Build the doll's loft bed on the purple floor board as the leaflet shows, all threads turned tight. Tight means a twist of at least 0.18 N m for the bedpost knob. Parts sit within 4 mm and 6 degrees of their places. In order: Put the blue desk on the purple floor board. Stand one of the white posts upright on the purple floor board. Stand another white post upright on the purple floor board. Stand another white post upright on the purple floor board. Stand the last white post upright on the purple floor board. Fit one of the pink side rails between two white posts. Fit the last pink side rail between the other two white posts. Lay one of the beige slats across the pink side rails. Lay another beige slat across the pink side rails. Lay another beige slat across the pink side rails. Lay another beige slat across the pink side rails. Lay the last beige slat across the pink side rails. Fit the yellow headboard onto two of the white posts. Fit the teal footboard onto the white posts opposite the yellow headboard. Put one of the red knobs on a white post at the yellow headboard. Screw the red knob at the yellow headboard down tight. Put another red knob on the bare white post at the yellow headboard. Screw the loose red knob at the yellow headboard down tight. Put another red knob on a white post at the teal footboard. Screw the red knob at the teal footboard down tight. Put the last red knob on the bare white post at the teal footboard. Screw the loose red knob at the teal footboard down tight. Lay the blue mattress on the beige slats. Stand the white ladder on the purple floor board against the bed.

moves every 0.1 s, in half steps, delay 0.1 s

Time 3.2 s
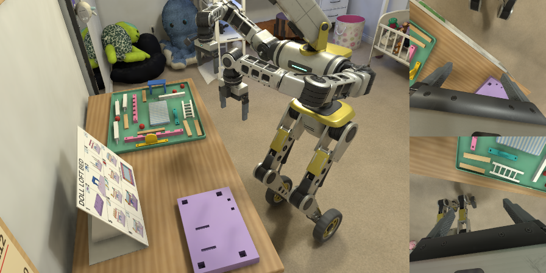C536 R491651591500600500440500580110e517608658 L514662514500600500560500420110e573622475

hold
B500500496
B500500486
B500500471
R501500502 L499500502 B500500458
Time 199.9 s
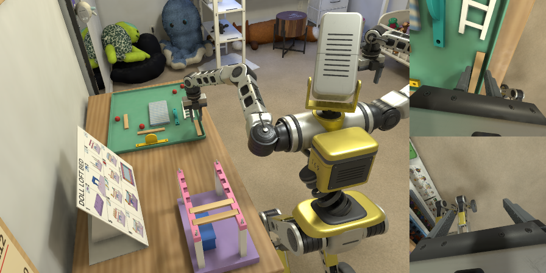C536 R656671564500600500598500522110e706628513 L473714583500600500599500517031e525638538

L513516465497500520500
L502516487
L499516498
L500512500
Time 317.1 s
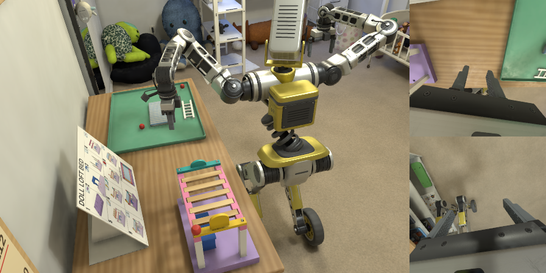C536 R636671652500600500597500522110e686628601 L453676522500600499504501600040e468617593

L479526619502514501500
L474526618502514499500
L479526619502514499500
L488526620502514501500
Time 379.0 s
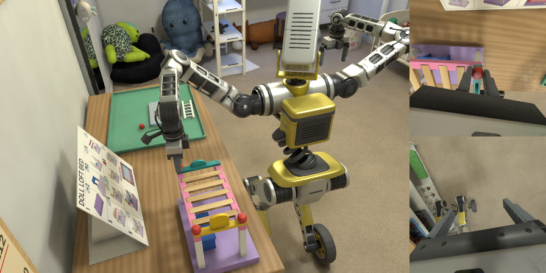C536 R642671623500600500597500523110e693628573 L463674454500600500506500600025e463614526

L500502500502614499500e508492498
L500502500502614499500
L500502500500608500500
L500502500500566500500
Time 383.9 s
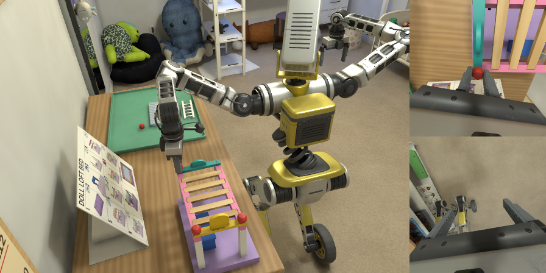C536 R642671623500600500597500523110e693628573 L463674454500600500491500400025e458621525

L498500501501614502500e520472503
L500500500501614502500e511484501
L500500500500616500500e504494501
L498500501500616500500e499502502
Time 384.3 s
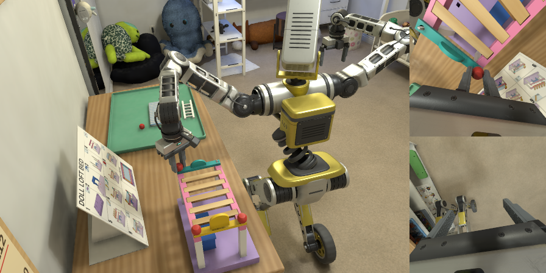C536 R642671623500600500597500523110e693628573 L463674454500600500424500435025e463615525

L498500501501616502500e498504501
L500500500501616502500e504496501
L500500500501614502500e504496501
L500500500501614502500e498502501
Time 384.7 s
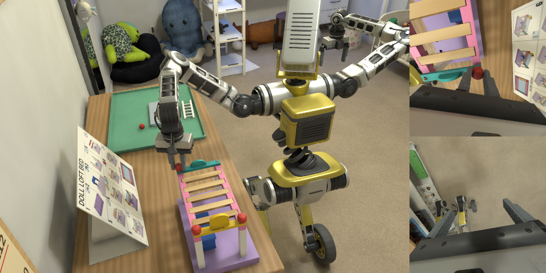C536 R642671623500600500597500523110e693628573 L463674454501600500404501528025e463615526

L498500501501616502500e498502501
L498500501500616500500e504494499
L498500501500616500500e504494499
L500500500502616501500e499500498
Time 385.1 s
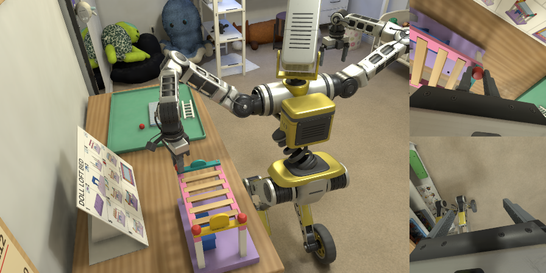C536 R642671623500600500597500523110e693628573 L463674454500600499460501592025e463615526

L500500500502616501500e499502498
L501500502500616500500e504494499
L501500502500616500500e504494501
L500500500502614499500
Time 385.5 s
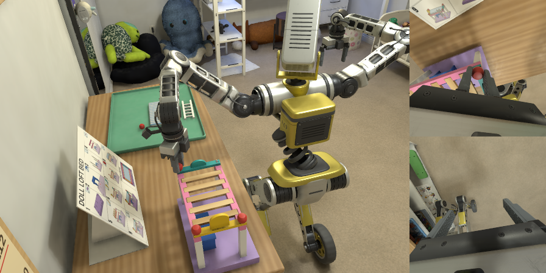C536 R642671623500600500597500523110e693628573 L463674454500600500535500594025e463614526

L500500500502606499500e527470494
L500500500500568500500
hold
hold
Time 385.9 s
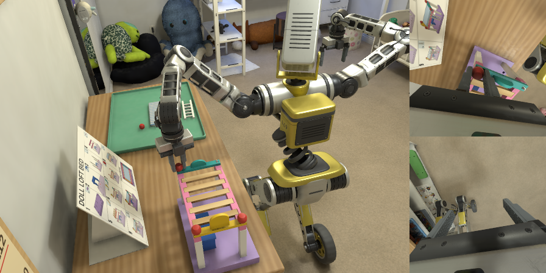C536 R642671623500600500597500523110e693628573 L463674454500600500593500537025e467610525

hold
L501500502500452500510
L501500502500402500509
L500500500500384500500e461546503
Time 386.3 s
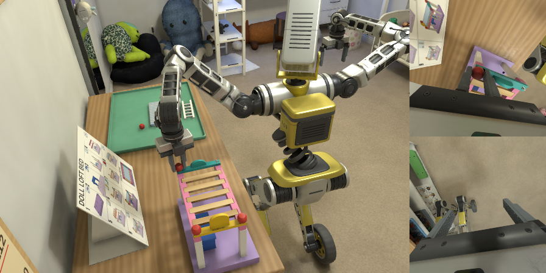C536 R642671623500600500597500523110e693628573 L463674454500600500592500540026e466611526

L499500498500384500500
L499500498500386500500
L500500500500384500500
L500500500500384500500e476542495
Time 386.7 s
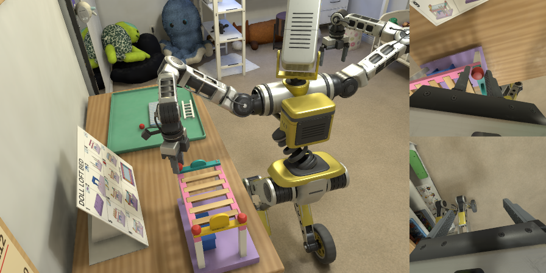C536 R642671623500600500597500523110e693628573 L463674454500600500518500598034e459620526

L500500500500384500500
L500500500500384500500
L500500500500386500500
L500500500500386500500e485536492
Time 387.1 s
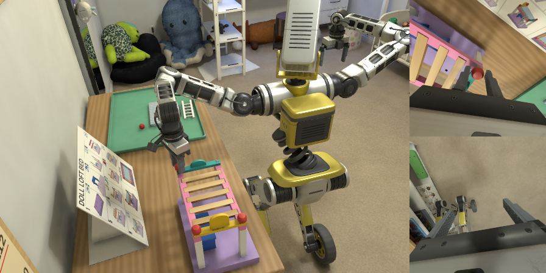C536 R642671623500600500597500523110e693628573 L463674454500600500435500576034e454629525

L500500500500384500500e493518496
L500500500500384500500
L500500500500384500500e501496502
L500502500500384500500
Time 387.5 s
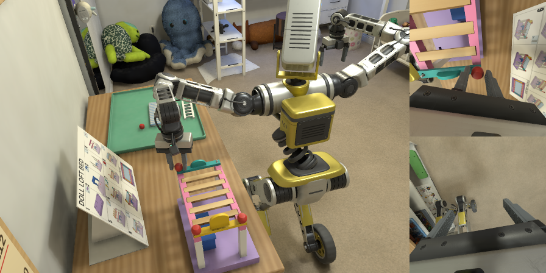C536 R642671623500600500597500523110e693628573 L463674454500600500400500510034e452634523

L500500500500384500500e502496501
L500500500500384500500e502496501
L500498500500386500500e503492503
L502500499500384500500
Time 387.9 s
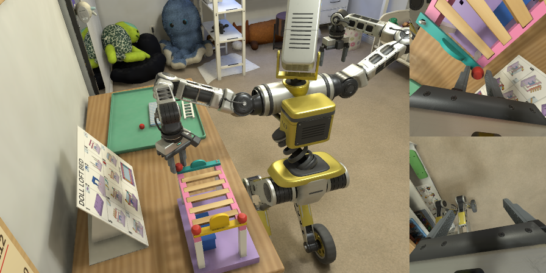C536 R642671623500600500597500523110e693628573 L463674454500600500429500429034e452633524

L500500500500384500500e500500500
L500500500500384500500e501500502
L500500500500384500500e501498502
L500502500500384500500e498504499
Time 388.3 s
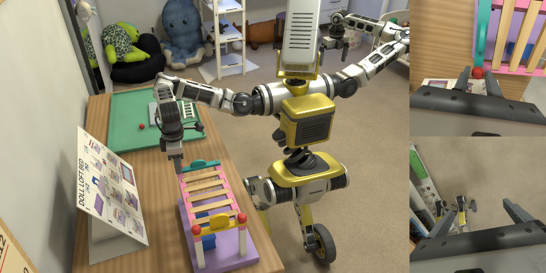C536 R642671623500600500597500523110e693628573 L463674454500600500520500402034e452633524

L500500500500384500500e500498500
L500500500500384500500
L500500500500394500500
L500502500500434500500
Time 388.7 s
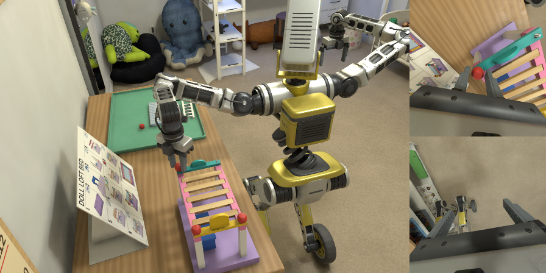C536 R642671623500600500597500523110e693628573 L463674454500600500589500454034e452634524

L500500500500476500500
hold
hold
L500500500500550500466
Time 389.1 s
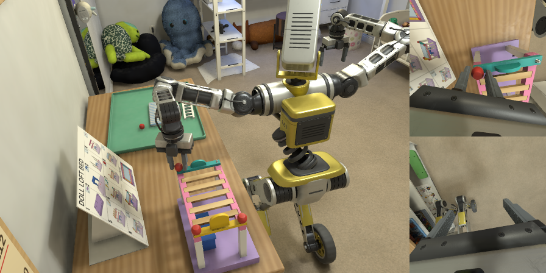C536 R642671623500600500597500523110e693628573 L463674454500600500598500482034e451636523

L500500500500598500500
L500500500500614500500
L500500500502616499500e517460508
L500500500502616499500
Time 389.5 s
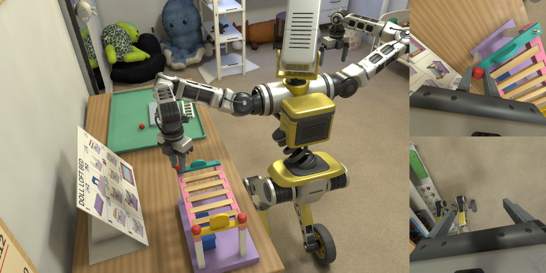C536 R642671623500600500597500523110e693628573 L463674454500600500572500431025e453632524

L500500500500616500500
L501500502500616500500
L500500500500614500500
L500500500500614500500
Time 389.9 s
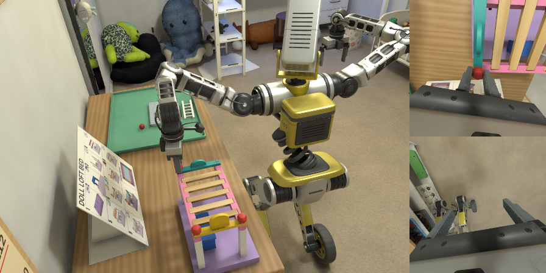C536 R642671623500600500597500523110e693628573 L463674454500600500492500400025e457623525

L498500501500616500500
L498500501500616500500e521472500
L500500500500616500500e512486499
L500500500500616500500e506492500
